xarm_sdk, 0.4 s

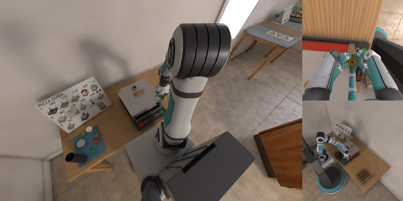R 368 -182 183, 0 0 -100, -68 73 0, 20, tips 0 -19 146, 18 -6 145, 11 14 145, -11 14 145, -18 -6 146. Base. Camera 1 149 845, 48 -30 -83, -53 -85 0
arm.set_servo_cartesian([367.9, -181.8, 183.2, -179.9, 0.1, -137.1])
arm.set_gripper_position(110)
arm.move_thumb(0.0, -19.0, 145.5)
arm.move_index(17.8, -6.5, 145.0)
arm.move_middle(10.7, 14.5, 145.0)
arm.move_ring(-10.7, 14.2, 145.1)
arm.move_little(-18.4, -6.0, 145.6)
base.move(0.0, 0.0, 0.0)

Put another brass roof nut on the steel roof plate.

arm.set_servo_cartesian([366.6, -178.8, 181.1, -179.9, 0.1, -137.1])
arm.set_gripper_position(31)
arm.move_thumb(0.0, -8.4, 139.8)
arm.move_index(3.1, -5.2, 137.1)
arm.move_middle(-1.0, 1.6, 135.4)
arm.move_ring(-2.4, 4.4, 138.8)
arm.move_little(-1.4, -1.6, 135.7)
